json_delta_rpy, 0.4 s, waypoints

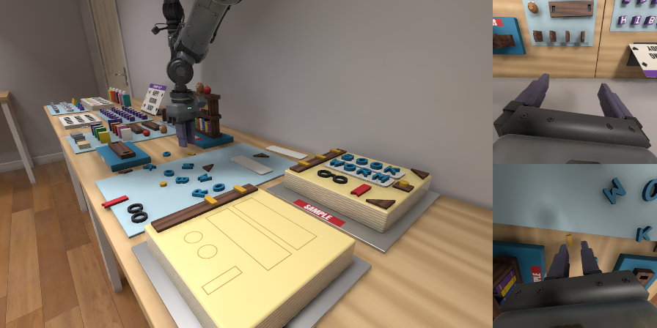R 300 -61 48, 0 0 -100, -89 -46 0, 25. L 430 405 267, 0 0 -100, 0 100 0, 94. Base. Camera 89 -811 287, 45 80 -39, 87 -50 -1

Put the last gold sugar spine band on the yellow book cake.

{"right": {"position": {"x": 0.5, "y": 4.6, "z": -0.3}, "rotation": {"roll": 0.1, "pitch": 0.0, "yaw": 1.4}}, "left": {"position": {"x": -0.2, "y": -0.5, "z": -0.3}, "rotation": {"roll": -0.1, "pitch": 0.0, "yaw": 0.0}}}
